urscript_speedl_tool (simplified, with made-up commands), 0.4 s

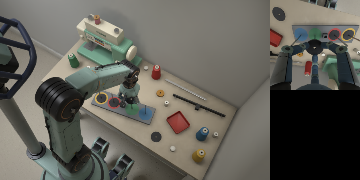R -53 1069 504, 0 100 0, -62 0 78, 39, tips 0 -27 146, 24 13 146, -24 14 146. Base. Camera 1230, -3 89 46, 100 3 0

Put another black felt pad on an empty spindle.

speedl(in_tool([0.000, 0.003, 0.061, 0.00, 0.00, 0.00]), a=5)
rq_move(212)
set_thumb([0.000, 0.000, 0.000])
set_index([0.000, 0.000, 0.000])
set_middle([0.000, 0.000, 0.000])
set_base([0.000, 0.000, 0.000])
